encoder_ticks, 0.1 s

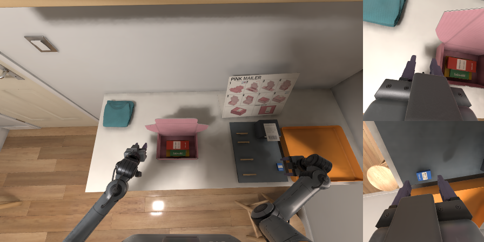R joints 2 7 61 80 -26 -86 -125, 266 -604 73, 0 0 -100, 100 2 0, 71. L joints -25 30 -25 120 17 -52 24, 371 223 155, 61 0 -79, 0 -100 0, 39. Torso joints 665. Base. Head 0 69. Camera 216 0 932, 36 0 -93, 0 -100 0
2068,2125,2737,2956,1749,1071,621,71,1762,2386,1759,3412,2238,1452,2318,39,665,0,0,2048,2048,2830

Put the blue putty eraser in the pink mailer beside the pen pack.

2052,2146,2701,2893,1769,1137,637,71,1762,2386,1759,3412,2238,1452,2318,39,665,0,0,2048,2049,2830
